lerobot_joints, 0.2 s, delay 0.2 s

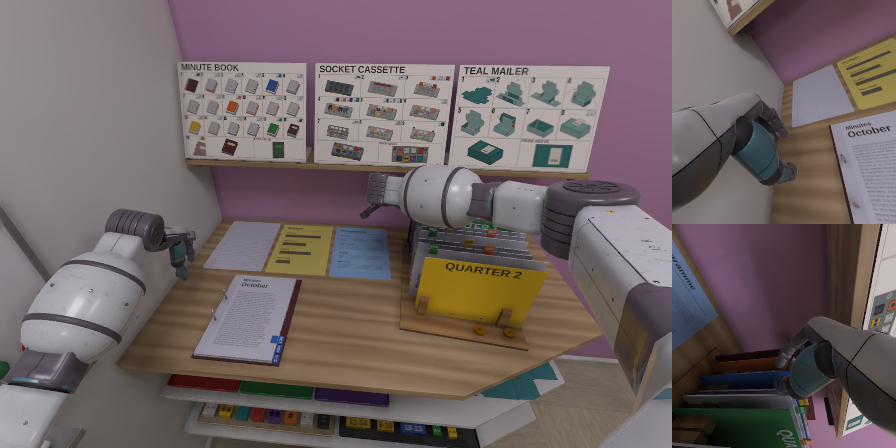R joints 85 54 -91 73 20 -80 50, 794 -666 209, -21 -69 -69, 87 -45 19, 15, tips 22 41 153, 34 77 154, 9 75 154. L joints 60 14 -37 72 25 -69 19, 896 65 157, 6 -2 -100, -98 20 -6, 52, tips 21 -22 153, 30 -94 154, 6 -95 154. Torso joints 555. Base. Head -26 34. Camera 126 -38 735, 75 -36 -56, -44 -90 0
{"right_j1.pos": 85.3, "right_j2.pos": 54.1, "right_j3.pos": -90.8, "right_j4.pos": 72.5, "right_j5.pos": 19.8, "right_j6.pos": -79.9, "right_j7.pos": 50.3, "right_grip.pos": 12, "right_thumb_x.pos": 22.3, "right_thumb_y.pos": 41.1, "right_thumb_z.pos": 153.1, "right_index_x.pos": 33.8, "right_index_y.pos": 76.7, "right_index_z.pos": 154.2, "right_middle_x.pos": 9.1, "right_middle_y.pos": 75.4, "right_middle_z.pos": 154.3, "left_j1.pos": 59.6, "left_j2.pos": 14.2, "left_j3.pos": -36.8, "left_j4.pos": 72.2, "left_j5.pos": 25.1, "left_j6.pos": -69.0, "left_j7.pos": 19.3, "left_grip.pos": 43, "left_thumb_x.pos": 21.4, "left_thumb_y.pos": -22.1, "left_thumb_z.pos": 153.2, "left_index_x.pos": 29.7, "left_index_y.pos": -94.0, "left_index_z.pos": 154.3, "left_middle_x.pos": 5.5, "left_middle_y.pos": -94.5, "left_middle_z.pos": 154.1, "t1.pos": 555.4, "forward.pos": 0.0, "left.pos": 0.0, "turn_left.pos": 0.0, "pan.pos": -25.9, "tilt.pos": 33.9}

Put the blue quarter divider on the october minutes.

{"right_j1.pos": 85.3, "right_j2.pos": 54.3, "right_j3.pos": -90.8, "right_j4.pos": 72.6, "right_j5.pos": 19.8, "right_j6.pos": -79.8, "right_j7.pos": 50.3, "right_grip.pos": 0, "right_thumb_x.pos": 21.1, "right_thumb_y.pos": 48.5, "right_thumb_z.pos": 153.1, "right_index_x.pos": 33.9, "right_index_y.pos": 70.6, "right_index_z.pos": 154.3, "right_middle_x.pos": 9.2, "right_middle_y.pos": 66.9, "right_middle_z.pos": 154.4, "left_j1.pos": 59.6, "left_j2.pos": 14.2, "left_j3.pos": -36.8, "left_j4.pos": 72.2, "left_j5.pos": 25.1, "left_j6.pos": -69.0, "left_j7.pos": 19.3, "left_grip.pos": 44, "left_thumb_x.pos": 21.2, "left_thumb_y.pos": -22.1, "left_thumb_z.pos": 153.1, "left_index_x.pos": 29.6, "left_index_y.pos": -94.0, "left_index_z.pos": 154.3, "left_middle_x.pos": 5.8, "left_middle_y.pos": -94.1, "left_middle_z.pos": 154.5, "t1.pos": 555.4, "forward.pos": 0.0, "left.pos": 0.0, "turn_left.pos": 0.0, "pan.pos": -25.9, "tilt.pos": 34.0}
